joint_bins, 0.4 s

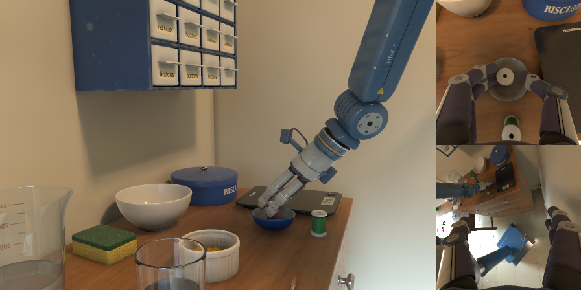R joints 168 18 87 25 -70 46, 562 -190 389, 23 64 -73, 58 -69 -43, 126, tips 0 -75 146, 12 74 147, -12 74 147. L joints 135 1 108 76 27 40, 624 333 47, 48 43 -76, 59 -80 -9, 36, tips 0 27 145, 12 -26 146, -12 -25 146. Torso joints 785. Camera -3 695 271, 92 -36 -15, -37 -93 -2

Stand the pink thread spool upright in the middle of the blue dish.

128 128 128 128 128 128 255 128 128 128 128 128 128 128 128 128 159 117 145 164 122 100 103 128 132 128 128 124 128 128 124 128 128
